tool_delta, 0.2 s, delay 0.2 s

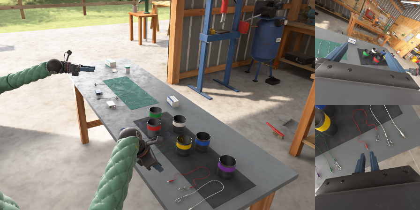R 26 729 794, 54 82 19, 31 1 -95, 15. L -362 519 1367, 98 11 15, 17 -27 -95, 110. Camera 833, 1 48 88, 100 -3 0

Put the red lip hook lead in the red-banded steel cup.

R501500509500500500509 L500500499500500500500
